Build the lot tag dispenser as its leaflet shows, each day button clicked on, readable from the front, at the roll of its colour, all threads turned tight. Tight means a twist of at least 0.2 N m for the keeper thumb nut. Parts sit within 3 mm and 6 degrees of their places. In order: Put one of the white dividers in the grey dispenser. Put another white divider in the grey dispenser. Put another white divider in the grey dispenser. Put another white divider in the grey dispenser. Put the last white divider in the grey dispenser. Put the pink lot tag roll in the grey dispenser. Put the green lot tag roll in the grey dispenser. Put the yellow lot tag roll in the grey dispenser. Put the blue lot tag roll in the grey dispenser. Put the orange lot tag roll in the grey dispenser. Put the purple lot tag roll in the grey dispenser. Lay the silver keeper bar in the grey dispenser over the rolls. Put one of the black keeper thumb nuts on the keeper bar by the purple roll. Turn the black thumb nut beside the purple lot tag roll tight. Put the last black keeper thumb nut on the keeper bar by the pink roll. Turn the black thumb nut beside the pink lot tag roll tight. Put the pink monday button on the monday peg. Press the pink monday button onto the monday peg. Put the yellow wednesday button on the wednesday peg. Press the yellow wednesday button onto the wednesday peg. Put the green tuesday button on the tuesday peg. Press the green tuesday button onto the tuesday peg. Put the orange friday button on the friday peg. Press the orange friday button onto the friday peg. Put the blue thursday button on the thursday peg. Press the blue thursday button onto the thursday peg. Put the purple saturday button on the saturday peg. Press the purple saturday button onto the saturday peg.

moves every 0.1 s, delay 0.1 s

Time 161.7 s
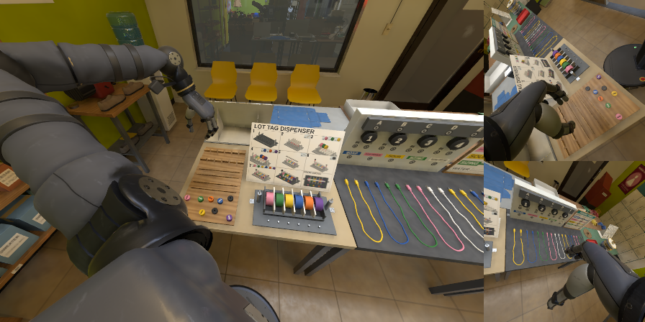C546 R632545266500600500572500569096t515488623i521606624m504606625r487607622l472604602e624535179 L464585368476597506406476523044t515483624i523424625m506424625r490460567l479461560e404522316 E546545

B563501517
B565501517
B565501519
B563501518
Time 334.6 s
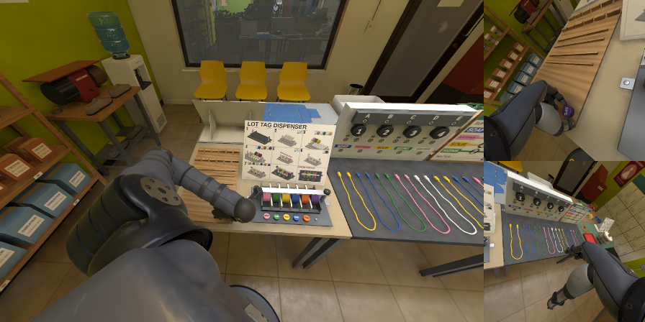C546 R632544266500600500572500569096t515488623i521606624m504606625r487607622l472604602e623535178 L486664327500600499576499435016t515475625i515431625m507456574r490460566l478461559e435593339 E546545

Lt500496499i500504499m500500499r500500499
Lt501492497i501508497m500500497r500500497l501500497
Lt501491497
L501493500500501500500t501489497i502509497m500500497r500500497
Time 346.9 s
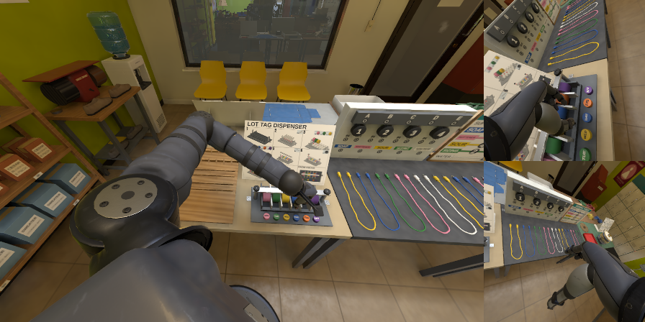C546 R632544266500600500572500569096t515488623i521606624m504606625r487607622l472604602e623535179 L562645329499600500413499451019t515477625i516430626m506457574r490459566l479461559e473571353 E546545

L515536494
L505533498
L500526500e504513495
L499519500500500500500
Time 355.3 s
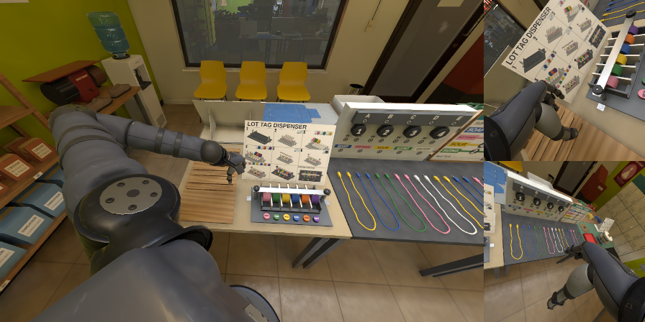C546 R632544266500600500572500569096t515488623i521606624m504606625r487607622l472604602e623535178 L496632358499600500438500421048t515496625i515411625m506456574r490460566l479461559e406554330 E546545

hold
hold
hold
hold
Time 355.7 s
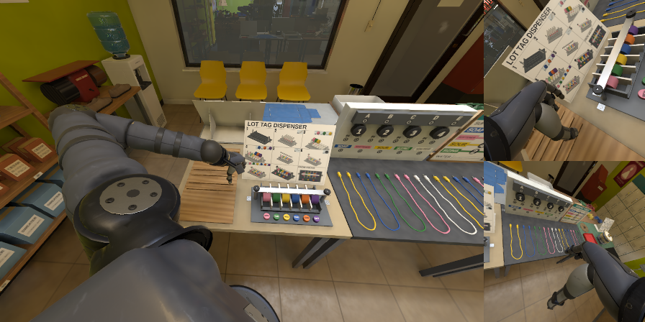C546 R632544266500600500572500569096t515488623i521606624m504606625r487607622l472604602e623535179 L496632358499600500438500421048t515496625i515411625m506456574r490460566l479461559e406554330 E546545

hold
hold
hold
hold
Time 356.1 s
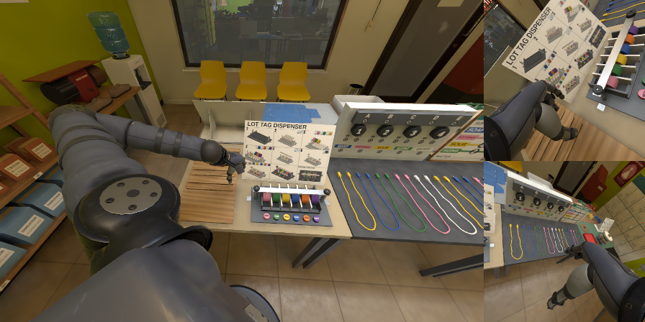C546 R632544266500600500572500569096t515488623i521606624m504606625r487607622l472604602e623535179 L496632358499600500438500421048t515496625i515411625m506456574r490460566l479461559e406554330 E546545

done
